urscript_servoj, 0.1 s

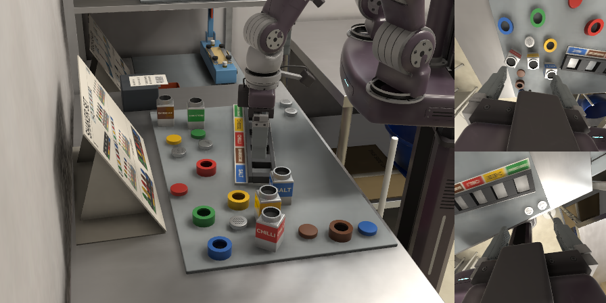R joints 0 -6 27 129 0 31 1, 299 -186 230, 0 0 -100, -1 -100 0, 94. L joints 32 16 17 108 0 39 -31, 363 377 226, 0 0 -100, 1 -100 0, 94. Torso joints 750. Base. Camera 377 1403 796, 4 -86 -51, -100 -6 2
servoj([-0.0069, -0.1095, 0.4695, 2.2437, -0.0011, 0.5399, 0.0213]) # right
rq_move(0) # right
servoj([0.5550, 0.2867, 0.2921, 1.8895, -0.0004, 0.6755, -0.5452]) # left
rq_move(0) # left
set_torso([0.750])
set_base([0.000, 0.000, 0.0000])

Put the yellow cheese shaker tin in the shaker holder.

servoj([0.0889, -0.0526, 0.4664, 2.2243, -0.0025, 0.5060, 0.0225]) # right
rq_move(76) # right
servoj([0.5536, 0.3077, 0.3476, 1.9280, -0.0059, 0.5536, -0.4607]) # left
set_torso([0.752])
